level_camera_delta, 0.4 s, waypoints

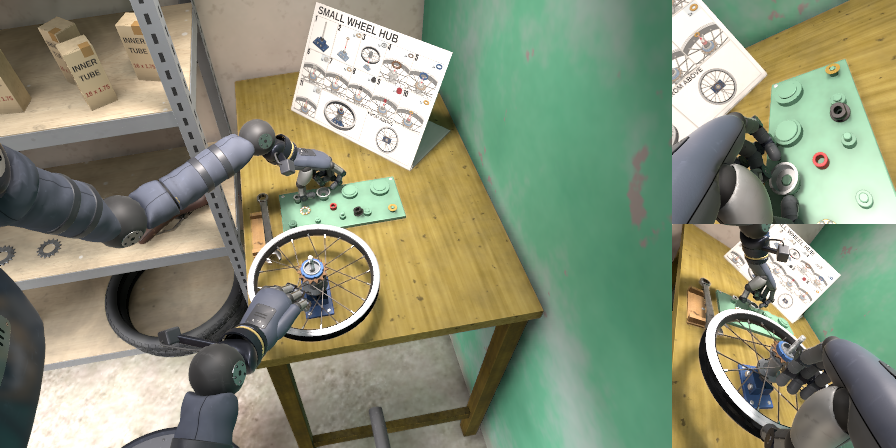R -148 783 435, 13 94 32, 36 -34 87, 40, tips 15 20 124, 21 75 125, 4 74 126, -12 75 122, -27 77 109. L -85 876 805, 10 98 -14, -88 2 -47, 23, tips 16 -20 107, 17 -74 108, 6 -44 75, -10 -41 66, -22 -39 60. Base. Camera 897, -5 77 63, 100 6 0

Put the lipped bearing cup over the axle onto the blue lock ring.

R500500500500501500501t500499500i500500500m500500500r500499500l500500500 L500500500500500500483t501488500i501512500m500500499r500500500l500500500 B500500500
